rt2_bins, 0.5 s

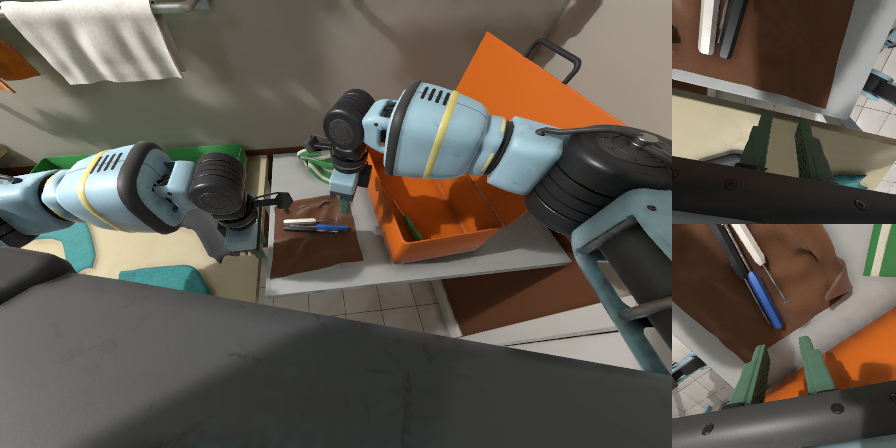R 509 39 889, 0 -1 -100, 99 -12 0, 32. L 381 221 849, 1 0 -100, -96 -29 0, 25. Base. Head 9 57. Camera 178 11 1308, 53 9 -84, 16 -99 0

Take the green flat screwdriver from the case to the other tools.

0 131 97 155 127 128 60 171 143 153 144 128 128 128 189 128 128 128 128 128
